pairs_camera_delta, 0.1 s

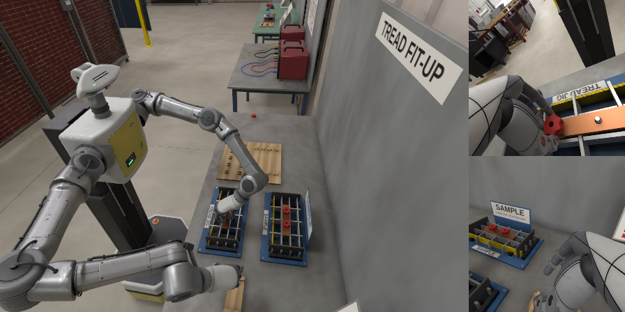R -19 371 805, 6 32 95, 100 2 -7, 21, tips 14 25 134, 17 77 136, 7 47 80, -11 43 71. L -35 269 1062, 3 76 65, 97 -17 15, 22, tips 15 -30 134, 26 -74 136, 5 -62 132, -11 -47 60. Base. Camera 959, -3 -75 -66

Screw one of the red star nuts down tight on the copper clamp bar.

R: position x=+0 y=-2 z=+0 rotation rx=-0.2 ry=+0.0 rz=+0.0 grip=+1 thumb thumb_x=+0 thumb_y=+0 thumb_z=+0 index index_x=+1 index_y=+0 index_z=+0 middle middle_x=+0 middle_y=+0 middle_z=+0 ring ring_x=+0 ring_y=+0 ring_z=-1 | L: position x=-2 y=-3 z=+4 rotation rx=-0.1 ry=-2.7 rz=-2.2 grip=+2 thumb thumb_x=+0 thumb_y=+1 thumb_z=-1 index index_x=-1 index_y=-3 index_z=+0 middle middle_x=+1 middle_y=-3 middle_z=+0 ring ring_x=+0 ring_y=+0 ring_z=+0 | base forward=+0 left=+0 turn_left=+0.0
